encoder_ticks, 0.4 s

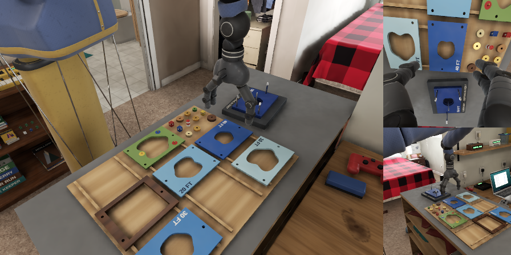R joints 105 24 -123 100 -61 9 2, 771 -95 980, 0 1 -100, -95 30 1, 128, tips 0 -76 176, 15 75 178, -15 75 178. Torso joints 806. Camera 953 -728 1438, -35 69 -63, 91 42 -4
3248,2319,652,3186,1350,2156,2071,128,0,-76,176,15,75,178,-15,75,178,806

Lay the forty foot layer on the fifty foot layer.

3208,2346,631,3185,1375,2114,2052,129,0,-76,176,15,75,178,-15,75,178,807
